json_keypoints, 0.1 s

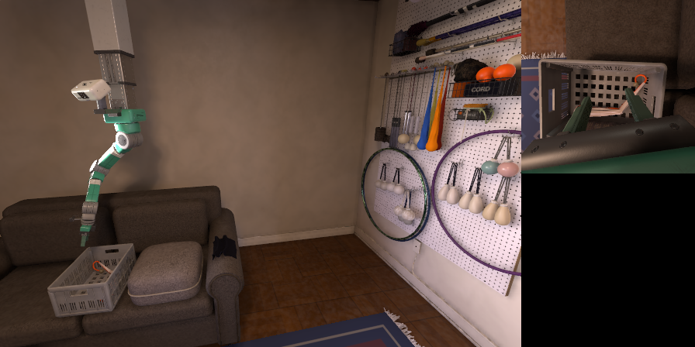R 258 -239 770, 14 -27 -95, -90 -43 -1, 60. Base. Camera 1502 915 1552, -96 -5 -27, -4 100 -2
{"arm": {"points": [241.1, -206.5, 884.7, 293.9, -221.9, 770.8, 221.8, -256.2, 770.1]}, "base": [0.0, 0.0, 0.000]}

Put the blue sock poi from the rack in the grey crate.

{"arm": {"points": [264.2, -201.7, 933.0, 320.0, -210.4, 819.8, 253.0, -253.8, 818.3]}}
